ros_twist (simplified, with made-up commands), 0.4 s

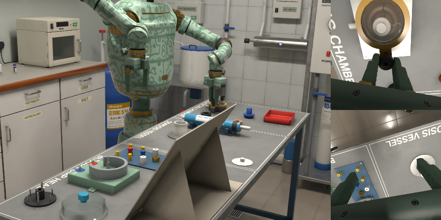R 308 -479 225, 0 0 -100, 0 100 0, 110. L 396 75 74, 0 0 -100, 96 -26 0, 25. Base. Camera 1318 -1931 601, -50 83 -26, 85 52 3

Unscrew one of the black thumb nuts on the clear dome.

right_twist: {linear: {x: 0.000, y: 0.000, z: 0.000}, angular: {x: 0.00, y: 0.00, z: 0.00}}
right_gripper: {position: 0.110}
left_twist: {linear: {x: 0.000, y: 0.000, z: 0.000}, angular: {x: 0.00, y: 0.00, z: 0.30}}
left_gripper: {position: 0.036}
cmd_vel: {linear: {x: 0.000, y: 0.000}, angular: {z: 0.000}}
